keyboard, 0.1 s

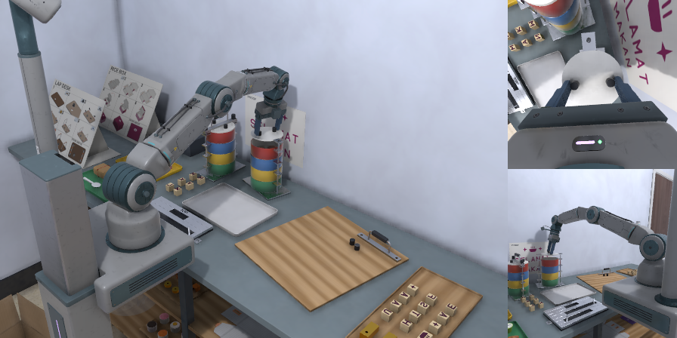R 56 837 1880, -13 97 20, 84 0 54, 82. Base. Camera 1091, 0 47 88, 100 -1 0

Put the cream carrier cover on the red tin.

> f6 x10
